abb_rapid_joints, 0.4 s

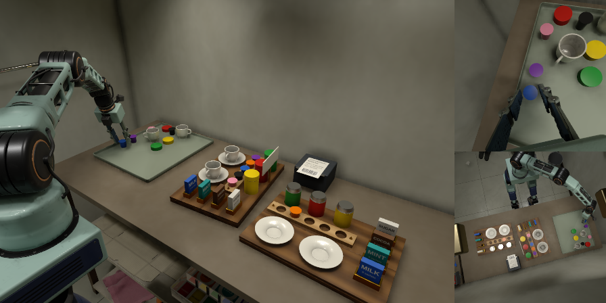R joints -45 73 2 46 -11 42 23, 588 528 827, 30 17 -94, 49 -87 0, 43. Torso joints 386. Base. Camera -110 -559 1424, 71 52 -49, 58 -81 -1
MoveAbsJ [-44.7,73.2,2.0,46.4,-11.0,41.7,23.0], vmax, fine, tool0;
g_MoveTo 43.4;
Set_torso [386.2];
Set_base [0.0,0.0,0.0];

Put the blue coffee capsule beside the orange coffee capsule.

MoveAbsJ [-44.7,73.2,2.0,46.3,-11.0,41.7,23.0], vmax, fine, tool0;
g_MoveTo 31.4;
